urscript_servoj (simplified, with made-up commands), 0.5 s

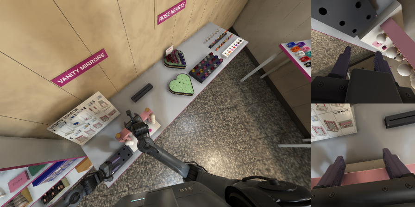R joints -3 -9 -50 100 36 -62 155, 412 131 279, 52 35 -78, 56 -83 0, 80. L joints -43 67 -33 111 1 1 145, 159 278 138, 37 -53 -76, 84 -17 52, 51. Torso joints 740. Base. Head -10 68. Camera 216 -10 988, 37 -6 -93, -17 -98 0
right: servoj([-0.0547, -0.1525, -0.8706, 1.7478, 0.6213, -1.0756, 2.7131])
right: rq_move(39)
left: servoj([-0.7478, 1.1719, -0.5800, 1.9313, 0.0210, 0.0182, 2.5349])
left: rq_move(117)
set_torso([0.740])
set_base([0.000, 0.000, 0.0000])
set_head([-0.1754, 1.1878])

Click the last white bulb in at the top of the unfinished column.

right: servoj([-0.0596, -0.1436, -0.8765, 1.7504, 0.6252, -1.0820, 2.7082])
left: servoj([-0.3660, 1.1809, -0.6832, 1.6343, -0.7685, 0.1254, 2.6362])
set_base([0.000, 0.000, -0.0003])
set_head([-0.1732, 1.1871])
